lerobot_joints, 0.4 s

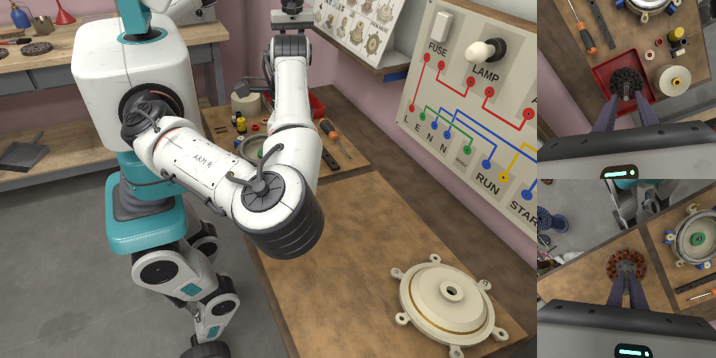R joints 114 71 -90 137 -68 100 -76, 286 -262 173, 0 0 -100, 59 81 0, 13. L joints 104 41 -91 85 100 -99 -63, 514 236 182, 0 0 -100, -95 30 0, 40. Torso joints 361. Base. Camera 68 -761 649, 25 70 -67, 94 -35 -2
{"right_j1.pos": 113.9, "right_j2.pos": 70.9, "right_j3.pos": -89.7, "right_j4.pos": 137.1, "right_j5.pos": -67.6, "right_j6.pos": 99.8, "right_j7.pos": -75.6, "right_grip.pos": 10, "left_j1.pos": 104.2, "left_j2.pos": 41.3, "left_j3.pos": -90.5, "left_j4.pos": 85.1, "left_j5.pos": 99.9, "left_j6.pos": -99.5, "left_j7.pos": -62.9, "left_grip.pos": 31, "t1.pos": 361.3, "forward.pos": 0.0, "left.pos": 0.0, "turn_left.pos": 0.0}

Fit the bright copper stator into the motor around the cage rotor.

{"right_j1.pos": 114.7, "right_j2.pos": 50.2, "right_j3.pos": -88.4, "right_j4.pos": 132.3, "right_j5.pos": -64.8, "right_j6.pos": 94.2, "right_j7.pos": -60.5, "right_grip.pos": 0, "left_j1.pos": 107.5, "left_j2.pos": 42.3, "left_j3.pos": -89.9, "left_j4.pos": 90.6, "left_j5.pos": 103.2, "left_j6.pos": -101.3, "left_j7.pos": -40.2, "left_grip.pos": 31, "t1.pos": 361.6, "forward.pos": 0.0, "left.pos": 0.1, "turn_left.pos": 0.0}
